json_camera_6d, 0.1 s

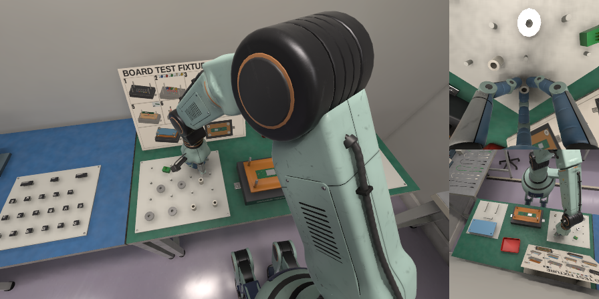R -92 60 708, 1 56 83, -42 -75 51, 10, tips 0 -13 145, 11 6 146, -12 6 145. Base. Head -10 56. Camera 643, 0 -56 -83
{"arm": {"position": [-0.092, 0.060, 0.708], "rotation": [-0.910, 0.347, -0.229, -0.415, -0.750, 0.515], "gripper": 0.010, "thumb": [0.000, -0.013, 0.145], "index": [0.011, 0.006, 0.146], "middle": [-0.012, 0.006, 0.145]}, "base": [0.000, 0.000, 0.000], "head": [-0.175, 0.976]}

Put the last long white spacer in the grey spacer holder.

{"arm": {"position": [-0.092, 0.061, 0.708], "rotation": [-0.906, 0.353, -0.234, -0.423, -0.747, 0.513], "gripper": 0.000, "thumb": [0.000, -0.008, 0.144], "index": [0.005, 0.003, 0.143], "middle": [-0.006, 0.003, 0.142]}, "base": [0.000, 0.000, 0.000], "head": [-0.174, 0.976]}
